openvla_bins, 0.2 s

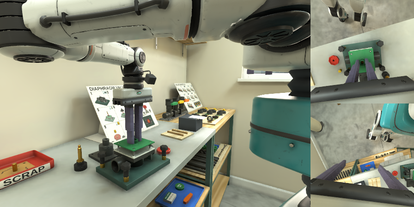R 436 -133 705, 0 99 13, -86 7 -51, 128. L -69 115 559, 0 99 14, -64 11 -76, 22. Base. Camera 1113, 0 -99 -13

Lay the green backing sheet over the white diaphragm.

128 128 128 128 128 128 255 128 132 129 128 128 128 25 128 128 128
